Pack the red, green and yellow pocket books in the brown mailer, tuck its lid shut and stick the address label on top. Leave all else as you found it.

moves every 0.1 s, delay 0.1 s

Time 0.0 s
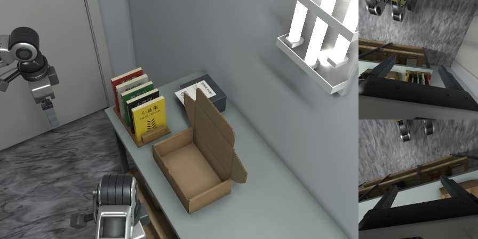C551 R473714333500600500459500591110e469673262 L413707423500600500459500591110e345667405

hold
R500498500 L500498500
R500492500e500492500 L500492500e500492500
R500484500e500483500 L500484500e500483500
R500477500e500478500 L500477500e500478500
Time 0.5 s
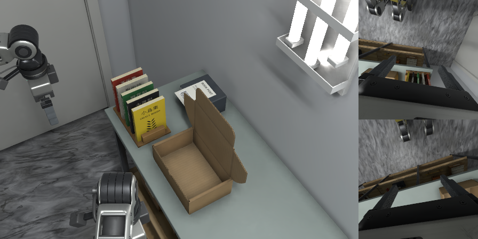C551 R473712333500600500459500591110e469672262 L413705423500600500459500591110e345666405

R500473500e499477501 L500473500e501477499
R500474500e499477501 L500474500e501477499
R500478500e500478500 L500478500e500478500
R500480500e500479500 L500480500e500479500
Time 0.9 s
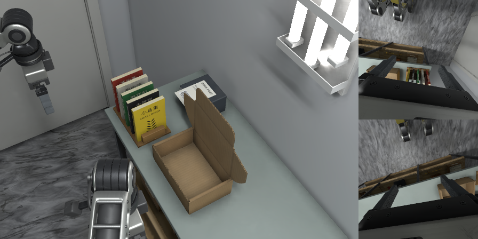C551 R473700333500600500459500591110e469660262 L413693423500600500459500591110e345654405

R500481500e500480500 L500481500e500480500
R500481500e500480500 L500481500e500480500
R500480500e500480500 L500480500e500480500
R500481500e501480500 L500481500e500480500
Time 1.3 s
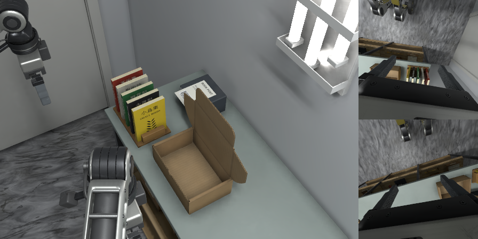C551 R473691333500600500459500591110e469651262 L413684423500600500459500591110e345645405

R500485500e502481499 L500485500e499481502
R500493500e502489499 L500493500e498489502
hold
hold
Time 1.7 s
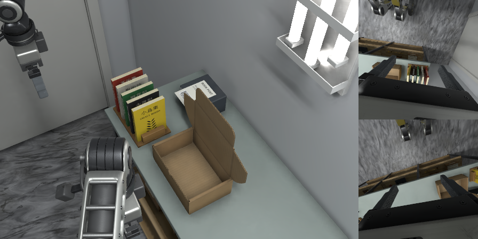C551 R473688333500600500459500591110e469646262 L413681423500600500458500591110e345640406

hold
hold
hold
B505500507
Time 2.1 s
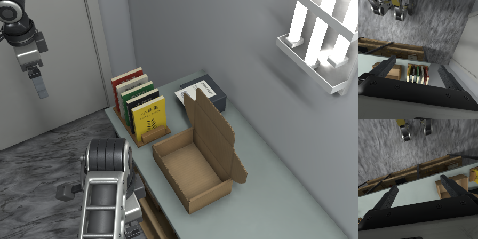C551 R473688333500600500459500591110e469646262 L413680423500600500459500591110e345640405

B515500519
B528501535
R502501502 L501501502 B539502548
B547503559
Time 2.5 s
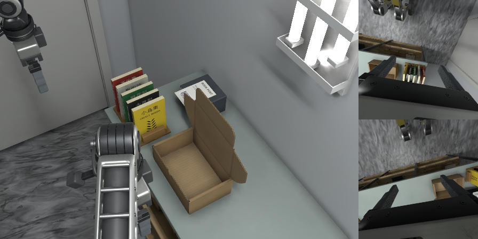C551 R478687343500600500452500588110e476646269 L412680428500600500452500588110e345640406

L499500501 B553503568
R500500501 B557503573
B559504574
B557504572
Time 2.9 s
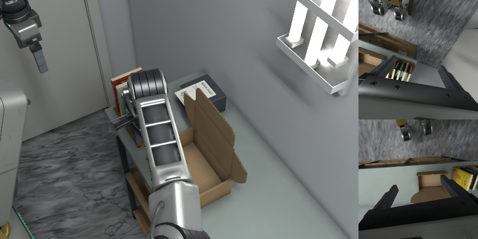C551 R487687374500600500436500577110e500646300 L405680444500600500436500576110e344640409

B553504567
B546503559
B537502548
L500500499 B526501534
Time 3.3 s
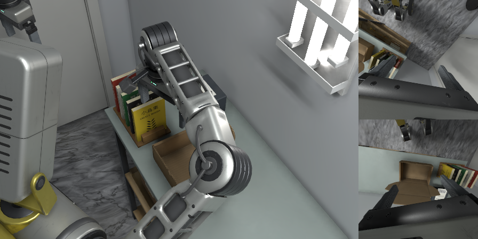C551 R490688407500600500421500562110e519646342 L395680459500600500421500562110e343640412

B515500519
R500499498
L501499499
hold
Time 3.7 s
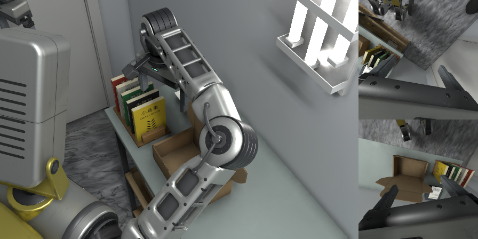C551 R490687412500600500419500559110e521646349 L394680461500600500419500559110e343640412

hold
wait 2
R500500499
hold
hold
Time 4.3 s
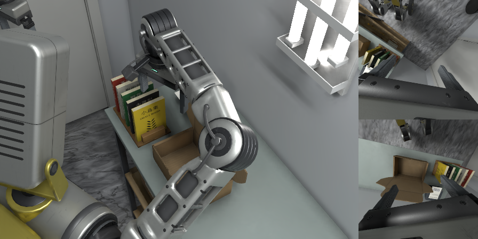C551 R490687412500600500419500559110e521646348 L394680461500600500419500559110e343640412

hold
L499501500
L495502501500499499500
L490504501499497498500
L485507502499495497500
L481511502498495497500
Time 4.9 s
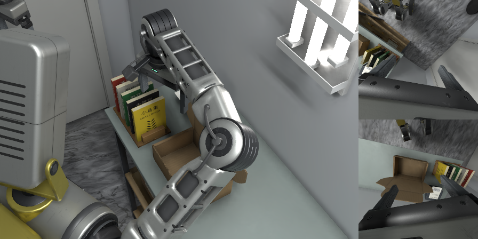C551 R490687412500600500419500559110e521646348 L392681461501600500418501557110e341642412

L478515502498494496500
L477520501497493495500
L478525500496494495500e476531501
L482530500495495495500e477536505
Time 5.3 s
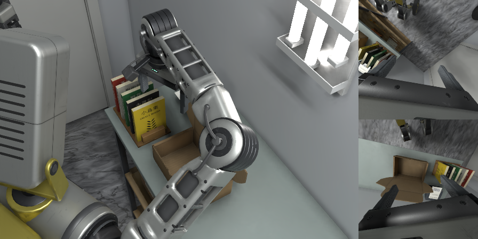C551 R490687412500600500419500559110e521646348 L383688462508600497414508550110e332650411

L488535499494496494500e480540507
L495538498494498494500e484543510
L504539497494501495500e490543514
L513539496494503495500e496544518
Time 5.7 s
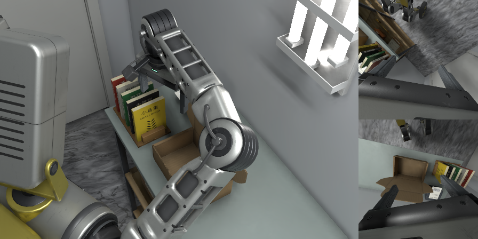C551 R490688412500600500419500559110e521646348 L377702462517598490412520544110e323667414

L522538494494506496500e502544522
L530534493496508498500e508543526
L536529492498510499500e516537529
L541524491499512500500e522533530
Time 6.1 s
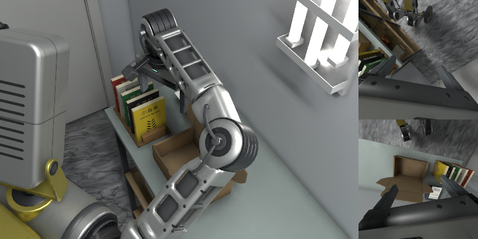C551 R490687412500600500419500559110e521646348 L386718459521596480417528548110e324685423

Re500498500 L543519489501513501500e527526531
L543513488503514502500e530518530
L542508488506514503500e532510528
L539504488507514503500e532504525
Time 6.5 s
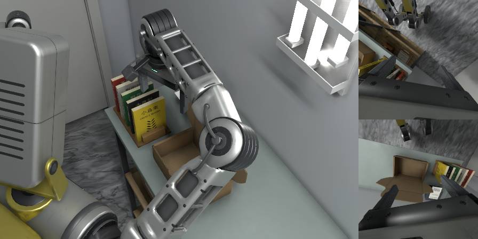C551 R490688412500600500419500559110e521646348 L404726455516596478427526564110e335697436

L535501489508513504500e533499523
L530500490509512504500e530496519
L526498491509511504500e529493516
L521497492508509503500e523491512
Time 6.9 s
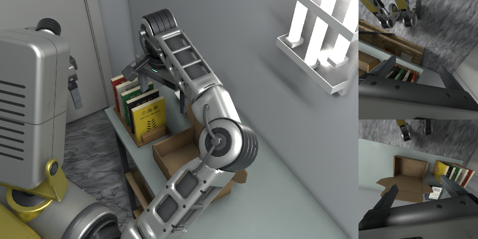C551 R490688412500600500419500559110e521646348 L419727450506599487440514579110e349697446

L517498493507507503500e520490510
L513498495506506502500e514492506
L509498497504504501500
L504499498502502501500
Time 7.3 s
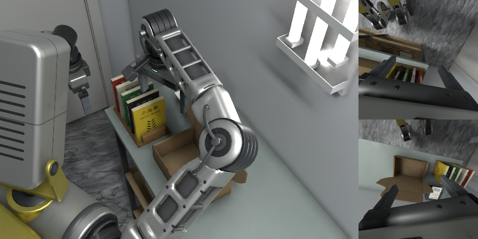C551 R490687412500600500419500559110e521646348 L427726447500600499450501587110e359693450

L501500499
hold
hold
R505508493501502499500 L500493507499500496472
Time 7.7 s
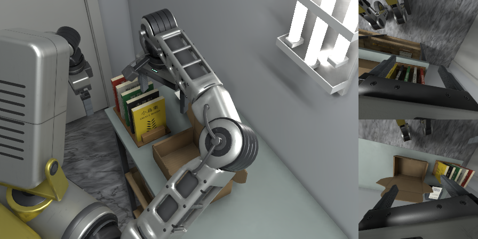C551 R490687412500600500419500559110e521646348 L428726447500600500451500587110e359693451

R511518486501505498500 L502487515499499493460
R518527478502507498500 L512484524499499492460
R521533473503508497500 L524485530501499493462
R524536470503509497500 L534488531502499496500
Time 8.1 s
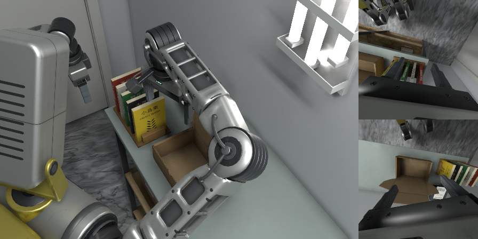C551 R494694407502600502423501564110e527648342 L430722453508600498450505587070e358692450

R524536469503510497500e520512466 L539491529503499498491
R524536470503510496500 L541494528504500499500
R523536470503510496500 L540496527505500499493
R523537470503509497500 L536502527505500500500e534494503
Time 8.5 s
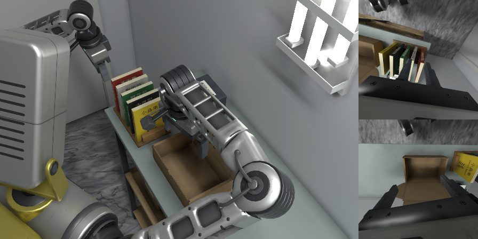C551 R504710394508599506433501574110e536653328 L445717465512599502450504586033e373691454

R524537470503509497500 L530509527e528496501
R523537471502509496500 L519515521502499500500
R523538474502509496500 L507517513
R521539480502507497500e508522477 L501511506501500500500
